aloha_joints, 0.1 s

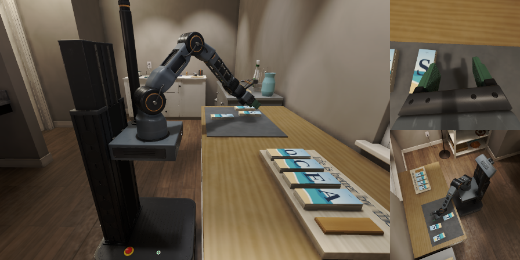R joints -36 38 96 90 -24 102, 599 303 902, 78 7 -63, 19 -97 12, 68. Torso joints 435. Base. Camera 298 -788 1183, -5 92 -38, 100 5 -1
[-0.635, 0.655, 1.673, 1.566, -0.413, 1.778, 0.73, 0.435, 0.000, 0.000, 0.000]

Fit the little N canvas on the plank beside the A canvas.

[-0.733, 0.748, 1.526, 1.663, -0.501, 1.730, 0.73, 0.435, 0.000, 0.000, 0.000]
